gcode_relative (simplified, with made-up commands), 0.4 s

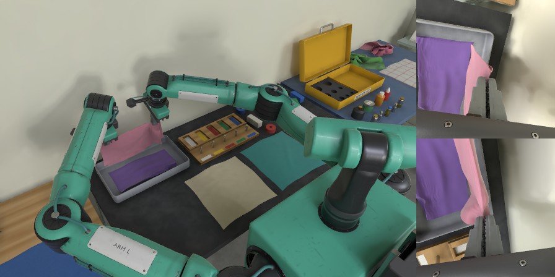R 785 58 1031, 35 1 -94, 94 1 35, 2. L 782 252 1031, 35 -1 -93, 93 1 35, 2. Base. Camera -89 434 1748, 61 -44 -65, -59 -81 0

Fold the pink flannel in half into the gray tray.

T1 G91 G1 X12.6 Y-1.3 Z-2.3 A0.1 B-1.3 C0.1 S0.0
T2 G91 G1 X12.0 Y-1.4 Z-2.4 A0.2 B-1.0 C0.0 S0.0
